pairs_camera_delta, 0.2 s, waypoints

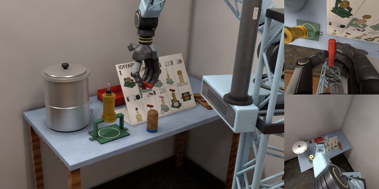R 9 -59 1540, -3 92 38, 72 -25 64, 16, tips 0 -20 175, 30 18 178, 0 19 178, -30 19 178. Camera 768, 3 -92 -38

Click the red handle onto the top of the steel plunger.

position x=-34 y=-12 z=-24 rotation rx=+0.4 ry=-17.1 rz=-7.0 grip=-15 thumb thumb_x=+0 thumb_y=+28 thumb_z=-14 index index_x=+0 index_y=-16 index_z=-6 middle middle_x=+0 middle_y=-15 middle_z=-6 ring ring_x=+0 ring_y=-16 ring_z=-6
